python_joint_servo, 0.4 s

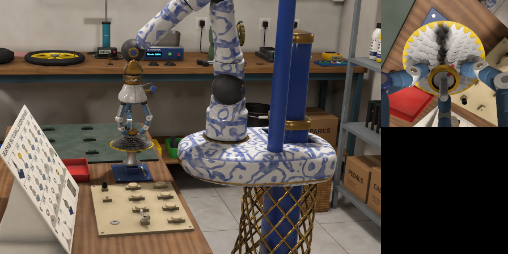R joints -55 9 -53 129 11 46 -101, 385 30 146, 0 0 -100, -10 100 0, 47, tips 0 -31 146, 28 16 147, -27 16 147. Torso joints 517. Base. Camera 624 1814 689, -23 -93 -28, -97 22 4
arm.servo_j([-0.962, 0.164, -0.932, 2.251, 0.190, 0.801, -1.765])
arm.gripper.move(0.047)
arm.move_thumb(0.000, -0.031, 0.146)
arm.move_index(0.028, 0.016, 0.147)
arm.move_middle(-0.027, 0.016, 0.147)
torso.move(0.517)
base.move(0.000, 0.000, 0.000)

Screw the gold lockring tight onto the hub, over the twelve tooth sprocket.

arm.servo_j([-0.803, 0.135, -0.753, 2.253, 0.129, 0.790, -2.616])
arm.gripper.move(0.037)
arm.move_thumb(0.000, -0.026, 0.146)
arm.move_index(0.022, 0.013, 0.146)
arm.move_middle(-0.023, 0.013, 0.147)
